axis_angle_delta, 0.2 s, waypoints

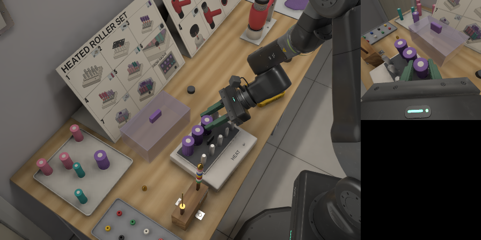R 457 -201 103, 72 41 -57, 49 -87 0, 34. Base. Camera 382 358 943, 15 -53 -83, -96 -27 0

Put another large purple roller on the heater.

position: 0.0 0.0 -0.1; rotation: 0.13 0.37 -0.92 0.5; gripper: 4.0
base: 0.0 0.0 0.0
